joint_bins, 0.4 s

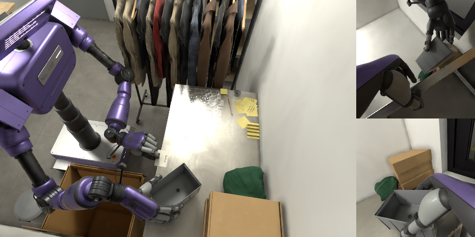R joints 29 34 4 109 32 -75 70, 895 -529 145, 54 54 -65, 71 -71 0, 151, tips 25 -8 219, 36 169 220, 7 170 220, -23 170 214, -49 179 180. L joints 52 -7 -91 80 -50 -76 95, 777 -302 -9, 84 -20 -49, -48 11 -87, 13, tips 29 -54 196, 30 -111 198, 11 -76 129, -17 -70 116, -37 -68 104. Torso joints 445. Camera 996 -789 1287, -9 52 -85, 99 16 -1

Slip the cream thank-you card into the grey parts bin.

128 128 128 128 128 128 128 207 128 128 128 128 128 128 128 128 128 128 128 128 128 128 128 128 128 129 125 128 130 129 20 128 128 128 128 128 128 128 128 128 128 128 128 128 128 128 128
